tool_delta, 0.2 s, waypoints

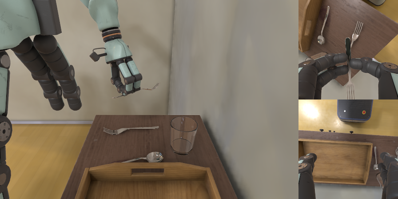R -139 157 204, 0 100 0, -1 0 100, 152, tips 0 -92 177, 15 90 178, -15 90 178. L -68 292 594, 25 93 -26, -56 36 75, 2, tips 0 14 158, 15 -10 159, -15 -10 160. Camera 423, 1 47 88, 100 -1 0

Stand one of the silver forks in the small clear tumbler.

R500500500 L492469490509503483498t500498498i500502499m500502499
